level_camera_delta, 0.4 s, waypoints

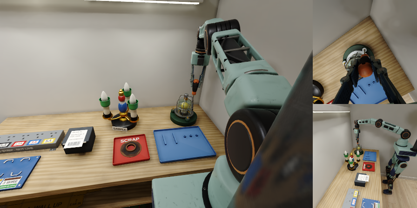R 249 347 839, 0 100 1, 98 0 -17, 31. Base. Camera 580, 1 51 86, 100 -2 0

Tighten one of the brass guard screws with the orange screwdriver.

R500505499501612502470 B500500500
